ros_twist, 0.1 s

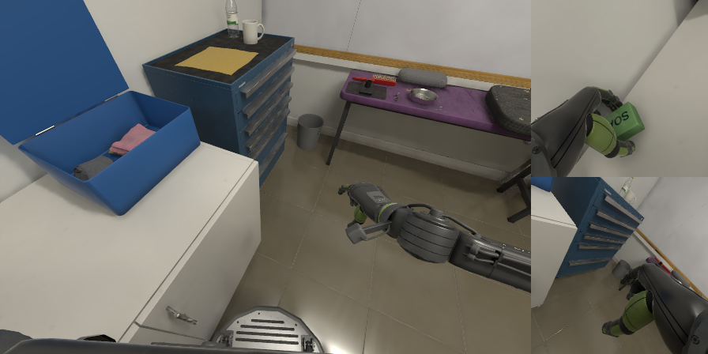R 400 -197 63, 28 8 -96, 94 16 29, 54, tips 15 -1 125, 15 94 125, 7 43 74, -10 41 66, -21 39 60. L 177 887 21, 9 8 -99, -74 -66 -12, 65, tips 15 -7 124, 23 -87 125, 6 -87 125, -9 -40 66, -22 -39 60. Base. Head 3 49. Camera 97 6 521, 66 3 -75, 5 -100 0

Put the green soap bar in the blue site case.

right_twist: {linear: {x: 0.000, y: 0.000, z: 0.000}, angular: {x: 0.00, y: 0.00, z: 0.00}}
right_gripper: {position: 0.054}
right_thumb: {thumb_x: 0.000, thumb_y: 0.000, thumb_z: 0.000}
right_index: {index_x: 0.000, index_y: 0.000, index_z: 0.000}
right_middle: {middle_x: 0.000, middle_y: 0.000, middle_z: 0.000}
right_ring: {ring_x: 0.000, ring_y: 0.000, ring_z: 0.000}
right_little: {little_x: 0.000, little_y: 0.000, little_z: 0.000}
left_twist: {linear: {x: 0.000, y: 0.000, z: 0.000}, angular: {x: 0.00, y: 0.00, z: 0.00}}
left_gripper: {position: 0.063}
left_thumb: {thumb_x: 0.001, thumb_y: -0.014, thumb_z: 0.000}
left_index: {index_x: 0.000, index_y: 0.000, index_z: 0.000}
left_middle: {middle_x: 0.000, middle_y: 0.000, middle_z: 0.000}
left_ring: {ring_x: 0.000, ring_y: 0.000, ring_z: 0.000}
left_little: {little_x: 0.000, little_y: 0.000, little_z: 0.000}
cmd_vel: {linear: {x: 0.000, y: 0.000}, angular: {z: 0.00}}
head: {pan: 0.00, tilt: 0.00}
